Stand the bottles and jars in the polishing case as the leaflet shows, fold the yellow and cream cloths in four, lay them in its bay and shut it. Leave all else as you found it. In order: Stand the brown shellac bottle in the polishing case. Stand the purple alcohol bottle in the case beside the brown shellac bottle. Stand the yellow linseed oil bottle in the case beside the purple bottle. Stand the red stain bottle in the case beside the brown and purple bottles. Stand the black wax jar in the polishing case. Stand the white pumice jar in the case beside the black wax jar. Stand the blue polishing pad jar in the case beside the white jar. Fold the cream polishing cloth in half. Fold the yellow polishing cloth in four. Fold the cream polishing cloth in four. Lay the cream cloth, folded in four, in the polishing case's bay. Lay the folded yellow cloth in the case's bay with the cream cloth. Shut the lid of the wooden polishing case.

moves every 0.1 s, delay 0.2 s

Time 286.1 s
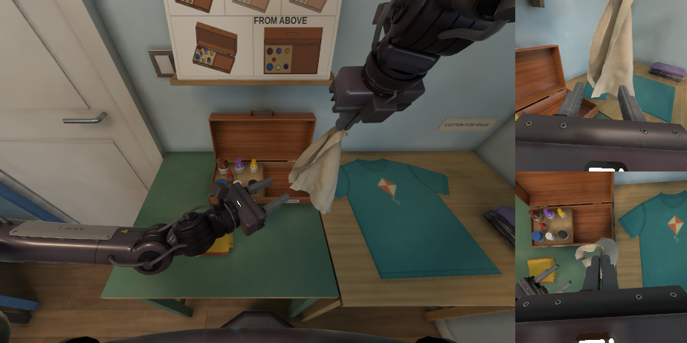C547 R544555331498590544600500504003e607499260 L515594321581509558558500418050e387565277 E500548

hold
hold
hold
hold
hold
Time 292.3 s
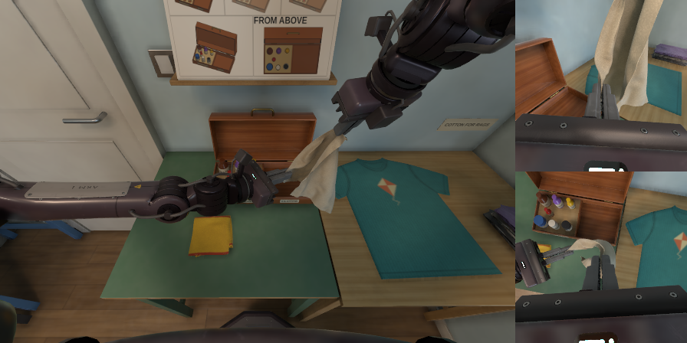C547 R544559332489590541596499530003e612505259 L522594335583527550550505414002e392555286 E500548

R501509500499482499500 L484494499495507515500
R501510501499482499500 L484495499495507515500
R501510501499482500500 L484495500496506515500
R501510501500482500500 L485495500496506514500
R500512501500481499500 L487496499495507514500
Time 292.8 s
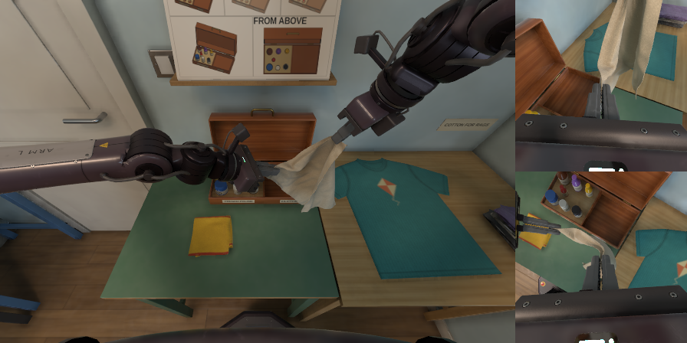C547 R545565333476591534580498560003e616510259 L513592335577553535536509407002e390541283 E500548

R499512501499481499500e498501506 L488497499495507515500
R499513501499482499500e496499506 L488497501496507515500
R498513502500482499500 L488497501496506514500
R498513502500482499500e497506513 L489498500496506514500
R499513502500482500500e497507515 L489498500496507514500
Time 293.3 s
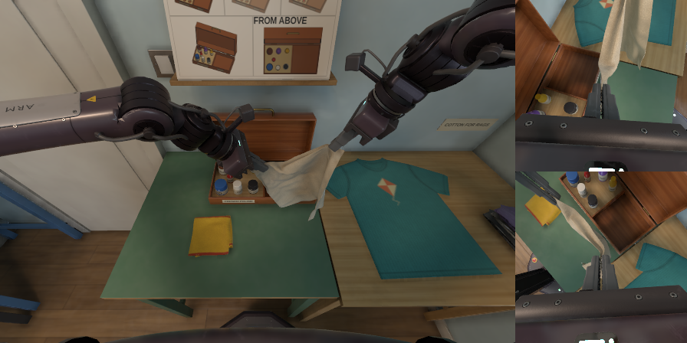C547 R545572334467592522554499584003e617513261 L506590335563575521522509403002e395530285 E500548

R499514501499482500500e495503514 L488498501495507514500
R499513501499482499500 L488497501495506514500
R499513501500482499500 L488497500496506514500
R499511501500483499500 L489497500497506513500
R499509500500487499500 L491497500497505510500
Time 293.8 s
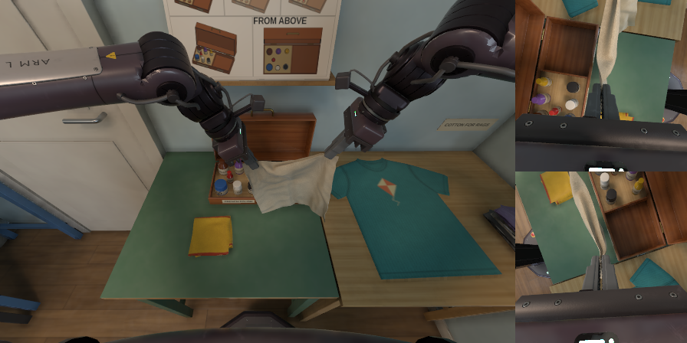C547 R545580336463592508521500598003e615515267 L500589336543590507508504400002e406519289 E500548

R499506500500491500500 L494498500498503507500
L496499499
R499500499500499500500 Le505496499
L499499498
hold
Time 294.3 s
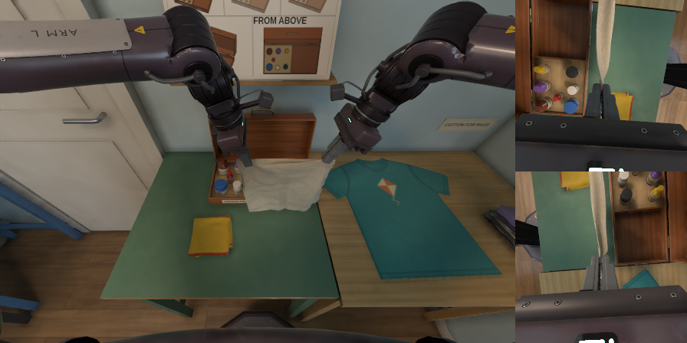C547 R545585336462593500500500600003e612514271 L496588336528596500501500400002e415513291 E500548

hold
hold
hold
R498499498
R498499498
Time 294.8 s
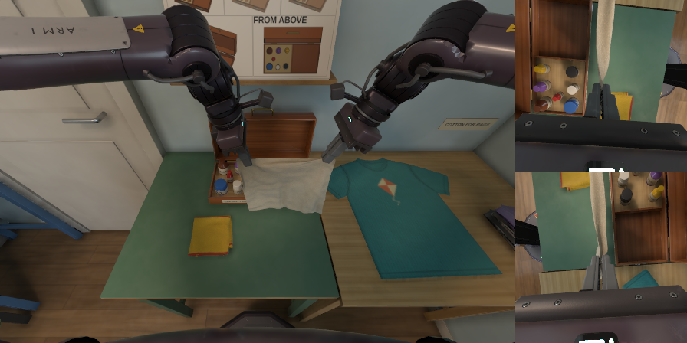C547 R545584337462593500500500600003e612514271 L496587336528596501501500400002e415512290 E500548

hold
hold
hold
hold
hold
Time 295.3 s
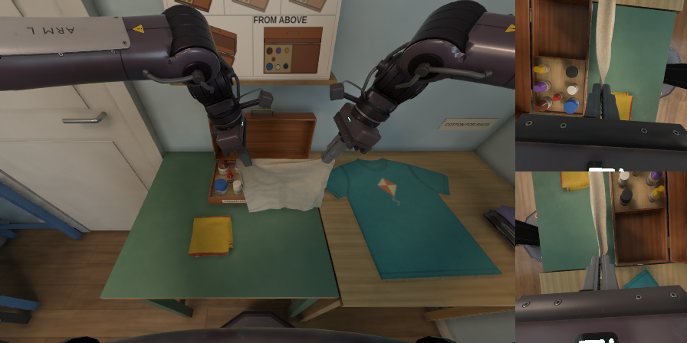C547 R544584336462593500500500600003e612514271 L496587336528596501501500400002e415512290 E500548

hold
R496501499500496499500 L498500493500497500500
R493504499500492499500 L497501487500493500500
R490506499500488499500 L496502480500488500500
R489507500501485499500 L495503475500485500500
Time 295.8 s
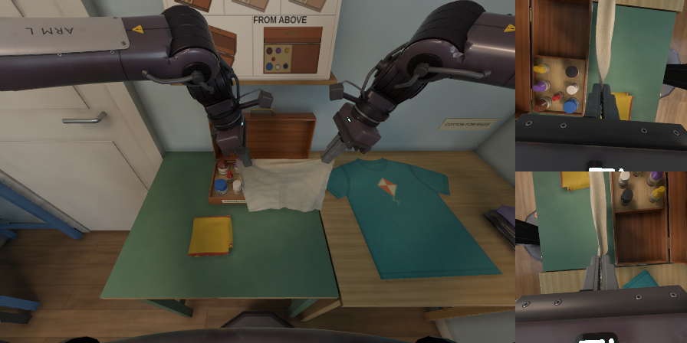C547 R544585337463593499497500600003e611514272 L496587335528596501503500400002e414512290 E500548

R488508499501483499500 L494503472500484500500
R488508499500483499500 L495504471499483500500
R488509500500482499500 L495504471499482500500
R489510500500483499500 L495504471500482500500
R491513497500484499500e483505518 L497508471499484500500e495500496
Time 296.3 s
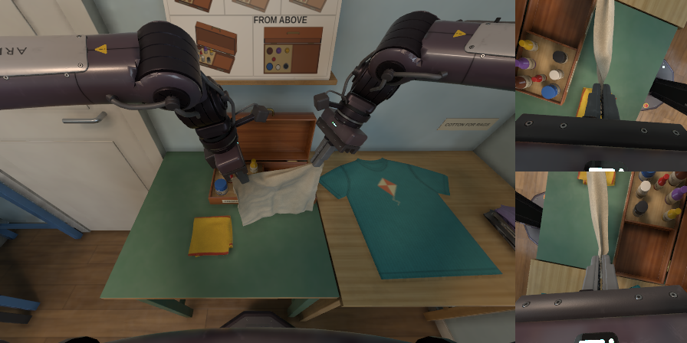C547 R538589337466594489469500595003e603511279 L494589322526596509530500405002e407515287 E500548

R495518493499486498500 L500513471498486499500
R502524489497492498500 L505521476497491498500
R508529485496498497500e502515509 L509528480495497497500
R512529481497500497500e511520505 L511529480496500498500
R514527479498500498500 L513527479497500498500
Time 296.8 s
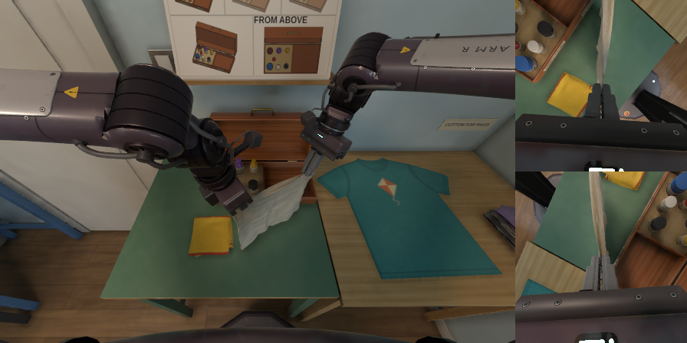C547 R535598335473594479445503584003e596513287 L493596308525596513555498416002e404517286 E500548

R515525477498500499500 L514526476
R515524476 L514525476499500499500
R515524477e518520494 L514524476
R515523478 L514523476
R515520478501500500500 L514521476501500501500e529505515
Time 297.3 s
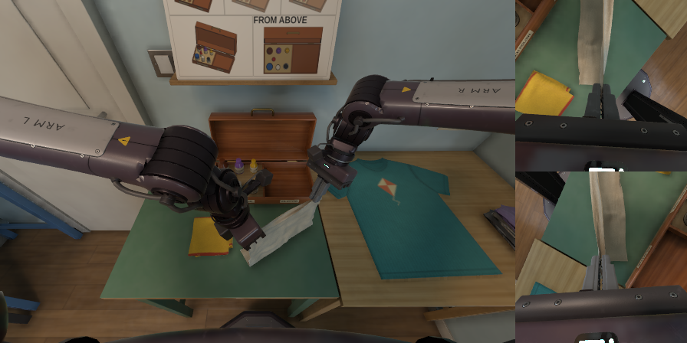C547 R542614324476594474445509583003e604522285 L500612297528596508555491417002e411524294 E500548

R514516477503500501500e523516482 L514517476502500502500
R514514476504500502500e525521478 L514515476504500502500
R515514476504500503500 L514515476504500503500
R512512480504500502500 L512513479503500502500
R509509485503500501500 L508509484503500502500
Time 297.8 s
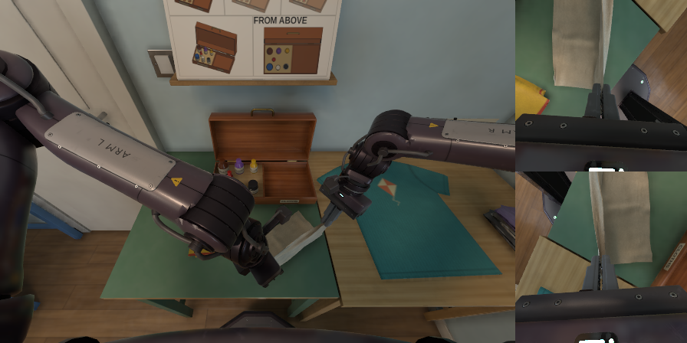C547 R550625311474594478445505583003e617532276 L509623284526596511555495417002e429527302 E500548

R504504491 L503505491
hold
R498499500500500500500
hold
hold
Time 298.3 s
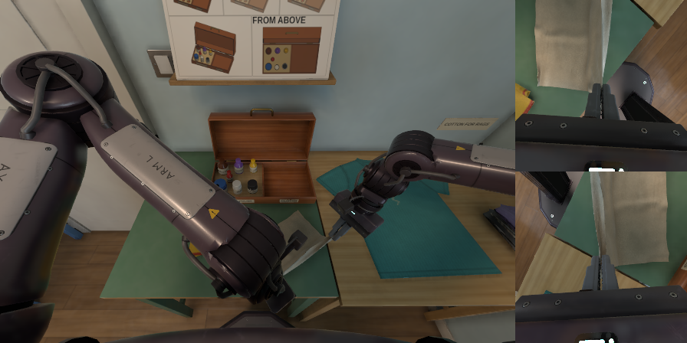C547 R554629305472594481445500584003e623537268 L513627278523596515555500416002e443528305 E500548

hold
R501499499
R501499499
hold
hold
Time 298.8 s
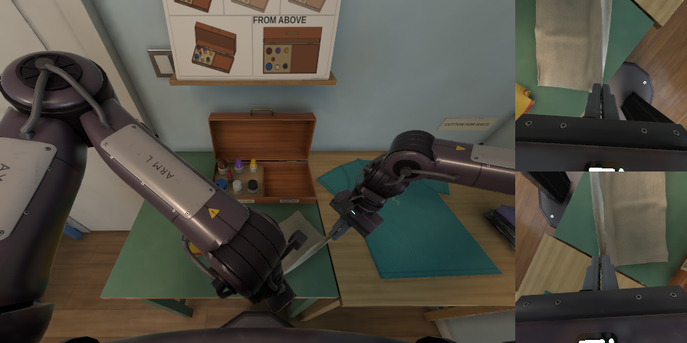C547 R554629305471594481445500584003e623537268 L513627278523596515555500416002e443528305 E500548

R496504505499500498500 L495505504498500499500
R492509511497500496500 L491510511496500497500
R488513518495500494500 L487514518494500495500
R486515522494500493500 L485517522493500495500
R486517521495500493500 L485519522493500496500e461515493
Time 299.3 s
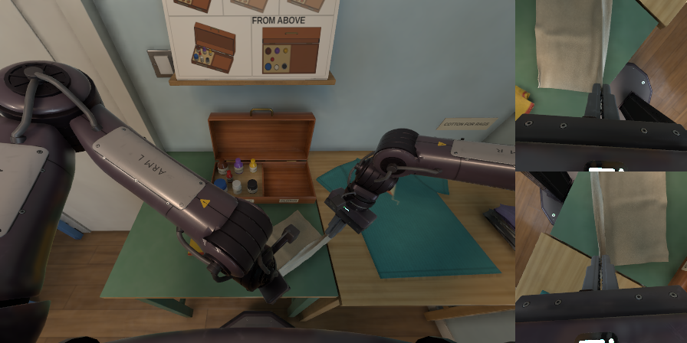C547 R552632309475594478445505584003e619536273 L510630281526596511555495416002e436531306 E500548

R487517519497500494500 L487519519494500496500
R489517517498500496500 L488519517495500497500
R489517516498500497500 L488519517496500498500
R489518516499499497500 L488519517497500498500
R489517516500499497500 L488518516497500498500
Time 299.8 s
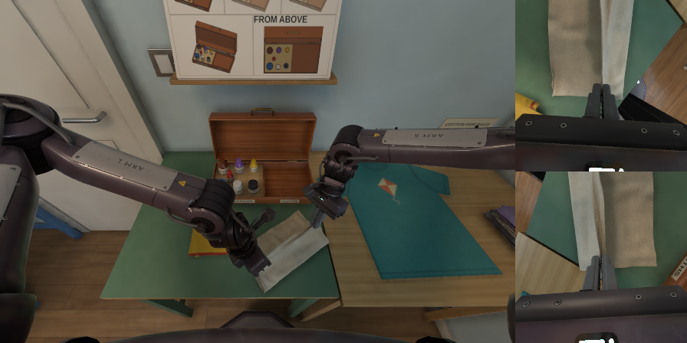C547 R546641320484594470446517583003e603538291 L504641292532595500554482418002e417539302 E500548

R490515514500500497500 L489515514497500499500
R491513512501500497500 L490513512497500500500
R493511511 L492511510498500501500
R494509509501499498500 L494509508499500501500e504500502
R497505505 L496505504499500501500e505499502
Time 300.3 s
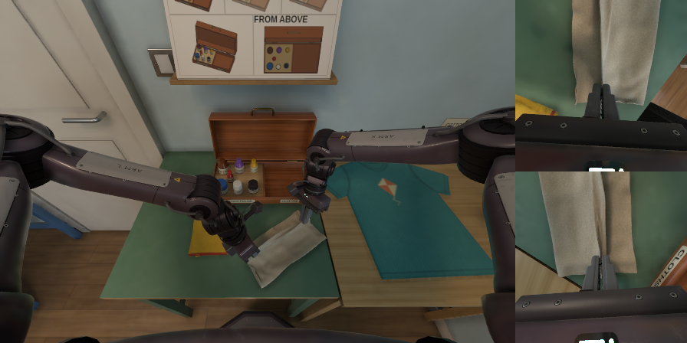C547 R540650328490595469447521582003e590543300 L499650301534594495553476419002e411545299 E500548

L498502501e502500501
Le500503500
hold
hold
L501500497
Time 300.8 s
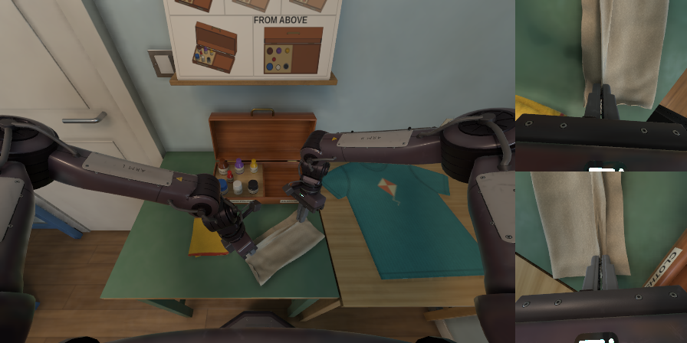C547 R539652330491595469446521582003e586545302 L497652303533594494553476419002e412546300 E500548

R500500499501500500519 L502500496500500500520
R500501499 L502500496
L501500497
R499500501 L499500500
R497499503 L497499503
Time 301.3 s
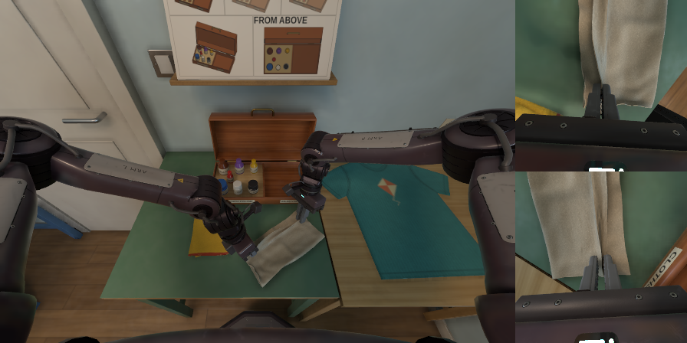C547 R539653330491595470446520582015e586545302 L498653302533594494553476419008e412547300 E500548

R495499504 L496499505
R495498506 L495498507
R494497507 L494497508
R493494508500501500512 L494495508500501500512
R495491506500504500500 L496491505501504500500
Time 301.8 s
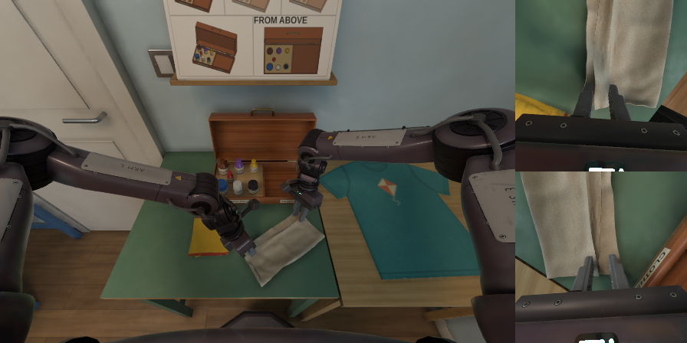C547 R537653333491595470446521582022e584545303 L496652304533594494553476419022e411546299 E500548

R498487502501508500500 L498487502502508500500
R500484497502512500500 L500484502502512499500e503485500
R501483494503515499500 L502484503502515499500e505485501
R502488486503517499500 L505488505503517499500
R504493479503518500500 L507493506503518499500
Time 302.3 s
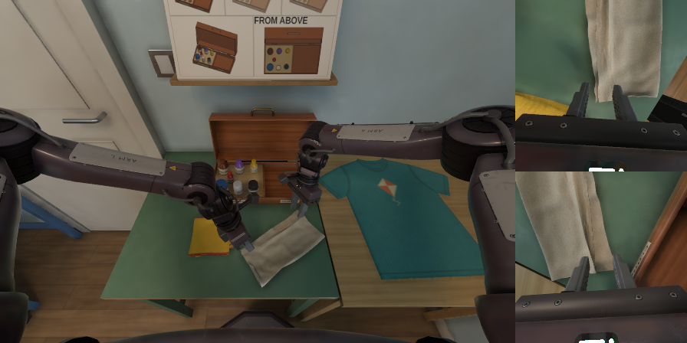C547 R536647334487596474459519589034e586544302 L495646307533594491541477412034e410542298 E500548

R506495476503519500500 L508496507503518499500
R507495475502518500500 L508496507503518499500
R506495475502518500500 L507496506503518499500
R505495476503518499500 L507496506504518498500e517492505
R503496477503518499500 L507497507504518498500
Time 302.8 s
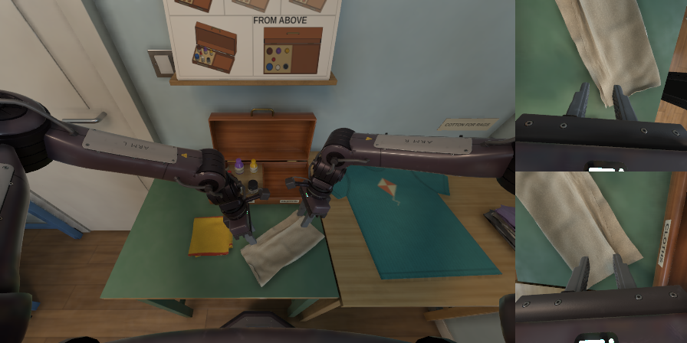C547 R538643323481597484492514599034e603544293 L498643311531594485508482402034e416537301 E500548

R501497479502518500500 L508497507503518499500
R499498482502518500500 L509498505503518499500
R496499485503518499500e508500492 L510499505503518499500
R493500486503518499500 L510500505503517499500
R491501487503518500500 L510500504503517498500
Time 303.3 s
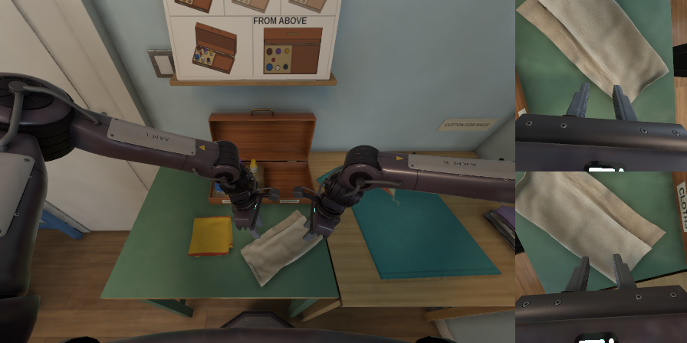C547 R539642313478598497527509596034e614546282 L503642315527594481473488404034e425534303 E500548

R490502488502518500500 L510500504503518498500
R490501488502518499500 L511501504503518499500
R491501487503518499500 L511501504504518499500e525496502
R491501488503518500500 L510501504504518498500e524497501
R491501488503518500500 L510500504503517498500e520501501
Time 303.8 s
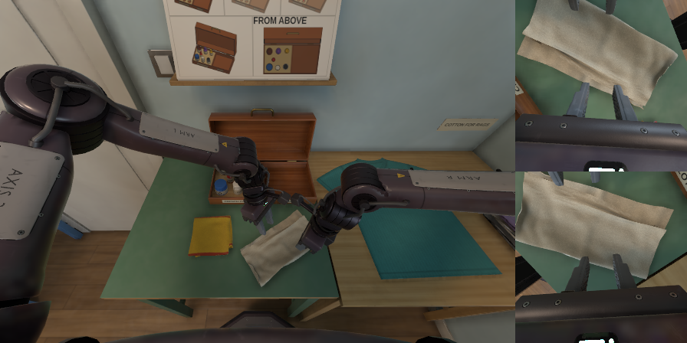C547 R534642306481598509558504581034e615548281 L510643318522595477442494419034e436532305 E500548

R492501489503516499500 L509500504503516499500e516507502
R493501491502513499500 L507500503502513499500e514505501
R495500493501509500500 L505500502501509499500
R497499496501505500500
R499499498 L500499499501501500500
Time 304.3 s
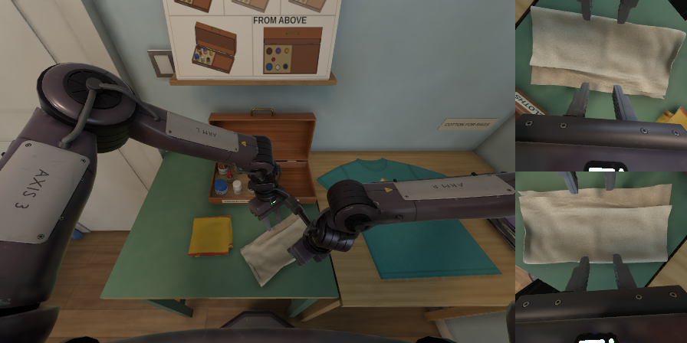C547 R531643301486597519579500561034e610550286 L515643321518595476421499439034e446532306 E500548

hold
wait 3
L499500499
R498500500 L498500500
hold
hold
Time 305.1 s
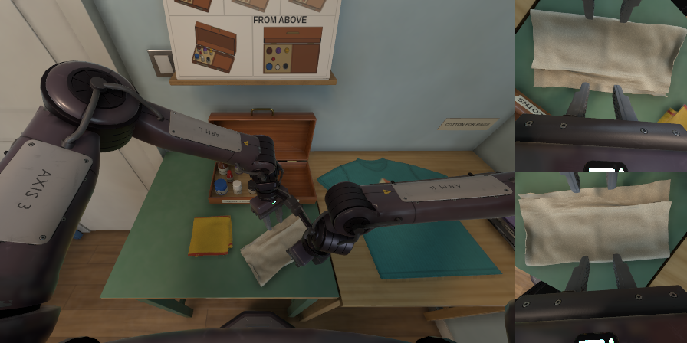C547 R530643300486597520581499559034e610550287 L515643321517596476419500441034e448531306 E500548

hold
R502499495 L503501501503500502478
R504499491 L508503503506500504500
R505499489 L514505505508500506500
R506500490 L517506508511500508500e532505497
R506500490 L518507510513500509500e535511496
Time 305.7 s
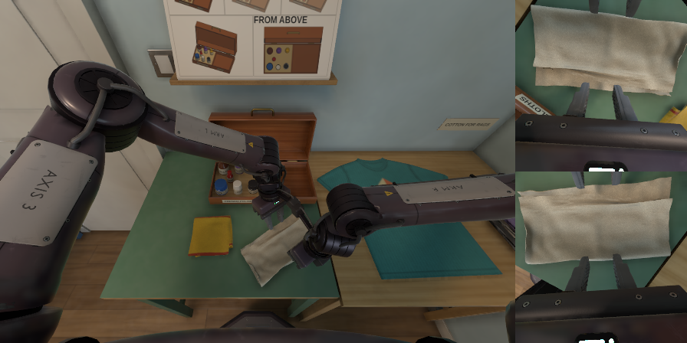C547 R531643299486597520581499559034e611551286 L517644322514597480419500441032e451531305 E500548

R504499491 L519508511513500509500e535516495
R501499495 L517508509511500508500e533518494
R500499498 L513509506509500506500e527517494
L508512503506500504500e516520497
L503514500e507521500
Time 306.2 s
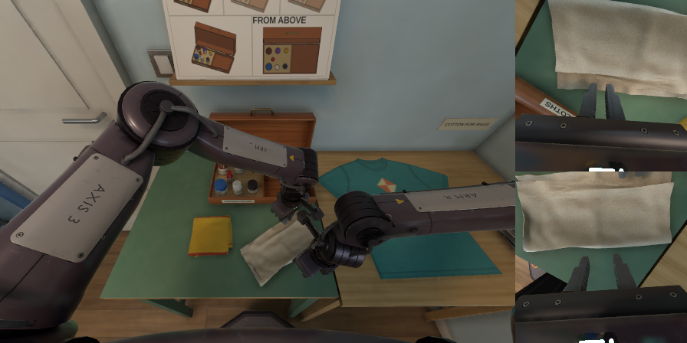C547 R534643295486597520581499559034e613551283 L527648328498600502419500441012e468537303 E500548

L500511498e503517500
L499507499e500511501
L498503501e499508501
R499499499 L497500502e497508502
L496500503e496508503
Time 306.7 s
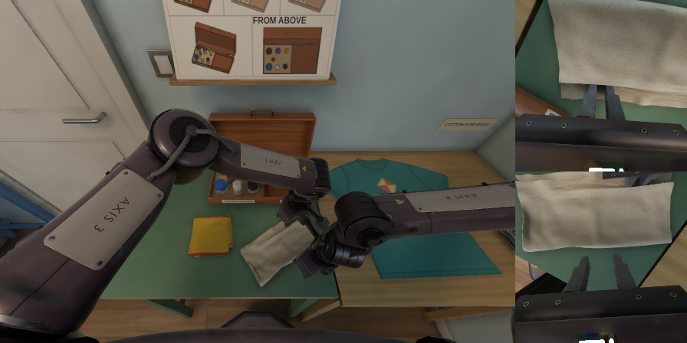C547 R534643295486597520581499559034e613551283 L529654328495600507419500441012e473546303 E500548

L495500504e497506501
R499500499 L495500504e498505502
R499501499 L496500503e498506501
R499502499 L497497502e498505501
L498494501500500500522e498503501
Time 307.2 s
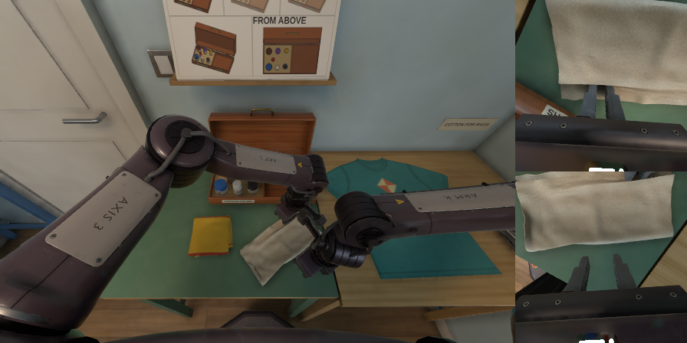C547 R534643295486597520581499559034e613551283 L528655331495600507419500441012e470549304 E500548

R497501501 L499491499499500498500
R496501503e497497505 L499487497496500497500
R495501504e496497505 L496485494493500495500
R496501505 L491485491491500493500
R496502504 L484490487489500492500
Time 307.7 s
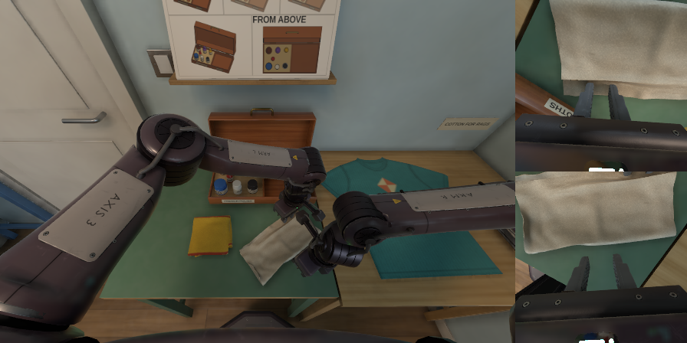C547 R533644295486597520581500559034e612551284 L527651331497600504419500441029e467548305 E500548

R495502504 L479495483488500491500
R495501505 L479497483489500492500
R496501504 L481497485491500493500
R497501504 L487498488493500495500
R497501504 L491499492495500496500
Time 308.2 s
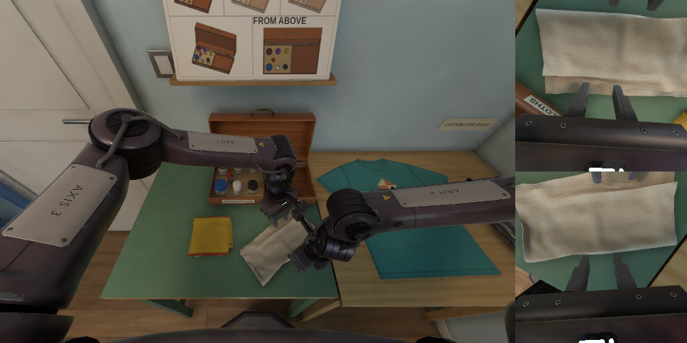C547 R531646299486597520581499559034e610552286 L519647324511598484420500441034e448548308 E500548

R497500502 L495499495497500498500
hold
hold
hold
R503500503501499501500 L503501502503500502478
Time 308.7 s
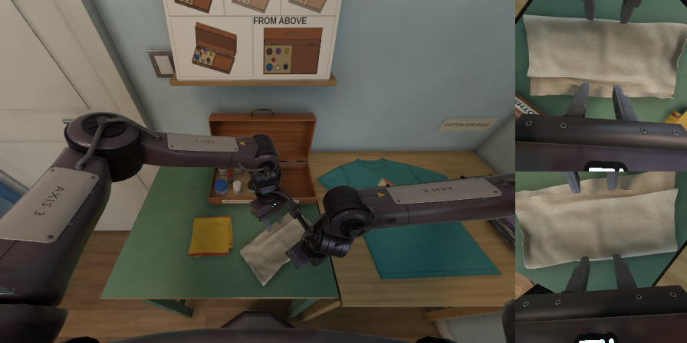C547 R530646300486597520581499559034e609552288 L515646321517596477420500441034e441550308 E500548

R508501508503499502500 L507501506505500504500
R513501513504498504500 L512502510508499506500
R516501516506498505500 L516503512511498508500
R518502517507498505500 L518504514512498510500
R516503517506497505500 L518503515513498510500
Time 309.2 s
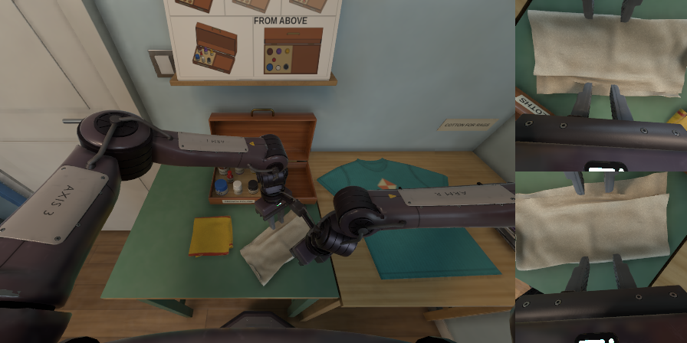C547 R534647304482596523580500561034e615553281 L518647324512598483420500440018e447549308 E500548

R510507514504498503500 L516504513512498508500
R503512509503499502500 L512506510510498506500
R498513506 L506510505506499504500
R496511503 L502513501
R497507501 L500511499
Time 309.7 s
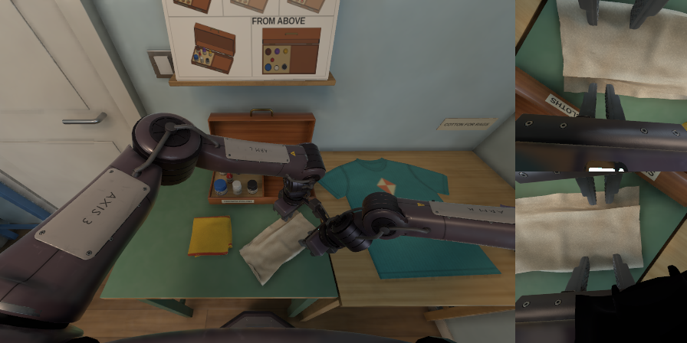C547 R540651313474592531577500563034e623555269 L527650331496600505422500437012e467549305 E500548

R499503499 L499507499
L498503499
L497500501
L496500503
L495500504
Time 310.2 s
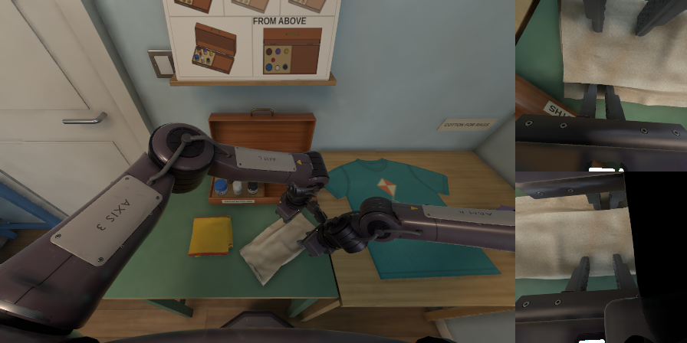C547 R539654314474591532577500564034e622556271 L528655332495600507422500437012e470552304 E500548

L494500505
L494500505
L495497503
R499500499 L497494501500500500522
R500495499499500499500e498495504 L499491499498500499500
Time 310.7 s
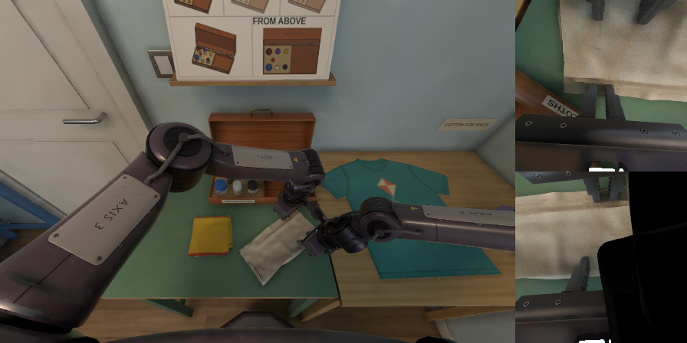C547 R539654314474591532577500564034e622556271 L526655334495600506422500437012e469552304 E500548

R499489498498500498500 L499487497496500497500
R494486494497500497500 L496485494493500494500
R489486489496500496500 L491485490490500492500
R486488487495500496500 L483490484489500491500
R485492485495500496500 L478495480489500490500
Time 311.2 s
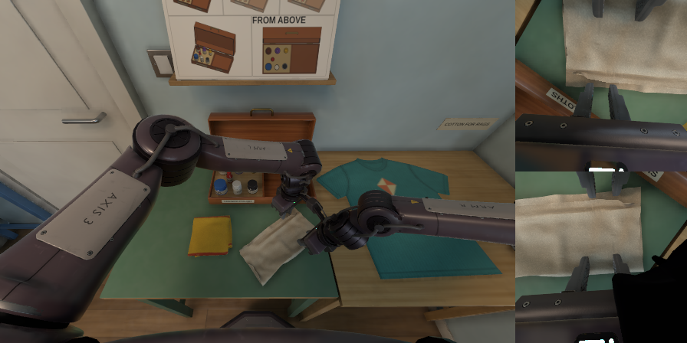C547 R538650312476593529577500563034e620554273 L525649334499600500422500437029e463549306 E500548

R485495485496500496500 L479497480489500491500e462504503
R485497485496500496500 L482497482490500492500e469502501
R488498487497500497500 L487498486493500494500
R491498490498500498500 L490499490495500496500
L495499495
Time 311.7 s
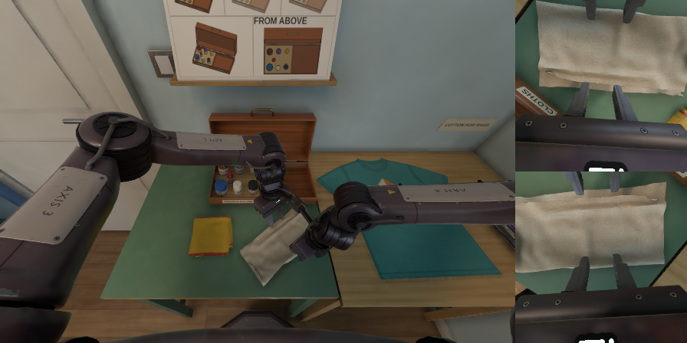C547 R532647305483596521577500564034e612552284 L516646325516597480422500437034e443550308 E500548

hold
hold
R498508497499500500500 L499507499498500499500
R496516495 L498514498497500498500
R497517496 L498518498
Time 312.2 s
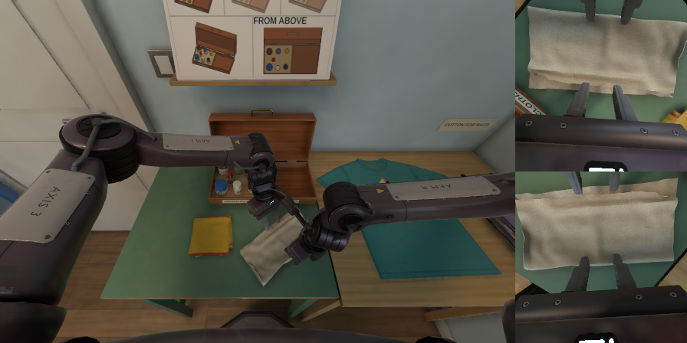C547 R529646303485597519577500564034e609552288 L514646322520595476422500437034e438550308 E500548

R498515498e497506503 L498516499
R499510498 L499511499
R500505499500500500490 L499506499500500500492
R499502499500500500490 L499502499
R499502500500500500490 L498502500500499500490
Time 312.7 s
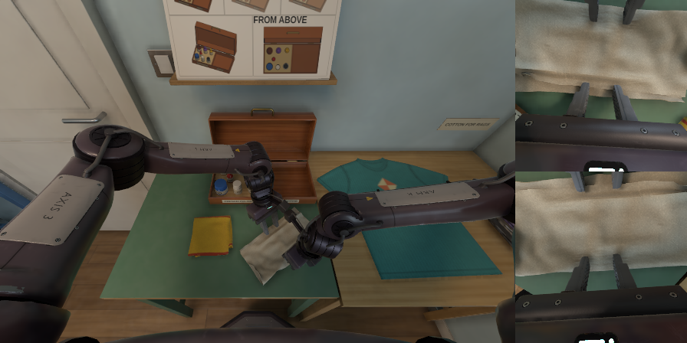C547 R528654301485597518577500564034e607556289 L513654322521594473422500437034e439555307 E500548

R498502501
R498502501500500500490 L498503500500500500500
R499502500500500500490 L498503500500500500490
R499502500500500500491 L497502501500500500490
R499502500500501500493 L497503501500500500493
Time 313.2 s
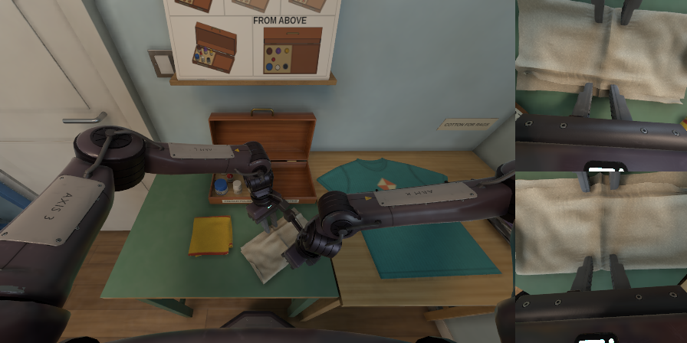C547 R528654302485597519577500564018e607556290 L513654323522594473422500437024e439556308 E500548

R499502501500501500495 L497503501500500501493
R498502501
L497503500
hold
hold
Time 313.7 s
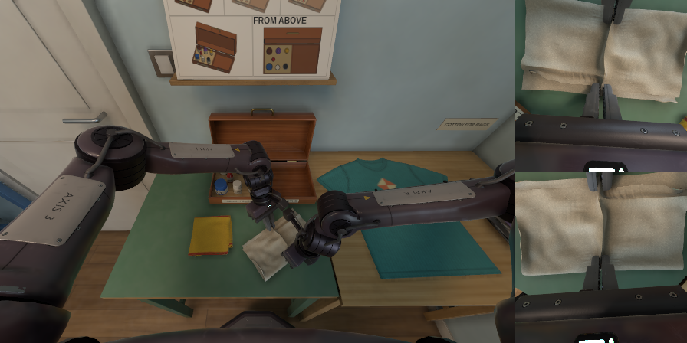C547 R527654303484597519578500563002e606556290 L513654324522594473422500437006e440556308 E500548

R499500500 L497501500
R499498500 L497499500
R499495500 L497495499500500500495
R499490500 L498491498
R499486499 L499486498
